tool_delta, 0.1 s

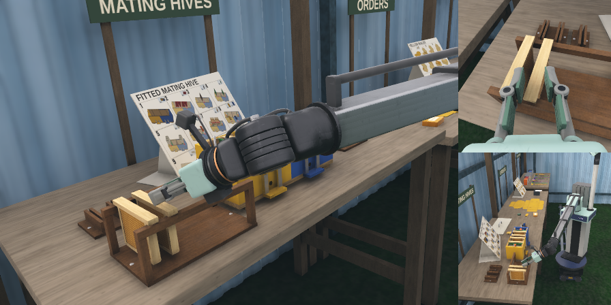R -140 265 617, -77 45 46, 51 0 86, 29. Camera 408, -3 31 95, 100 10 0

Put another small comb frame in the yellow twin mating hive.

R491501516499500500500
